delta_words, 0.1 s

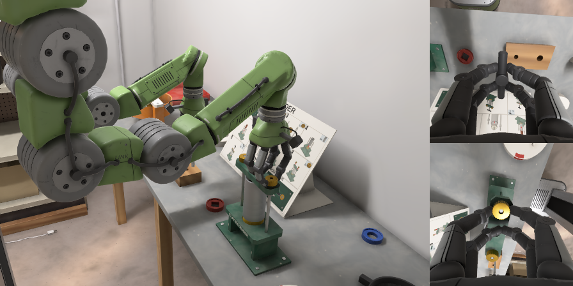R 133 511 824, 0 100 0, -79 0 -61, 24, tips 19 -20 146, 18 20 146, -18 6 141, -18 -6 141. L -56 585 1142, 0 100 -1, -47 1 88, 8, tips 19 13 146, 18 -11 146, -18 -11 146, -18 12 146. Base. Camera 756, 1 46 89, 100 -2 0

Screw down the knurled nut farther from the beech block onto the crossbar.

R right 8 away 3 cw 27 close 14t500518493i500474489m500491496r500510495 L right 0 close 8t500484493i500522488m500523488r500476488 B500500500
